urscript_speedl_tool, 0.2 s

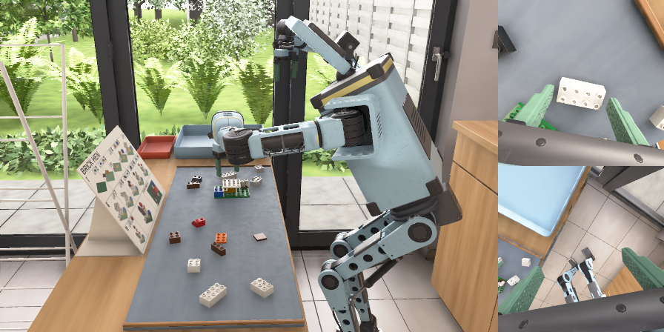R 164 335 1953, 0 100 0, 70 0 71, 110. L -83 643 1594, 0 100 1, 79 0 61, 75. Base. Camera 1446, 0 36 93, 100 0 0

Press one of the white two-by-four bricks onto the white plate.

speedl(in_tool([0.000, 0.000, 0.000, 0.00, 0.00, 0.00]), a=5) # right
rq_move(0) # right
speedl(in_tool([-0.002, -0.001, 0.055, 0.00, 0.00, 0.00]), a=5) # left
rq_move(82) # left
set_base([0.000, 0.000, 0.00])
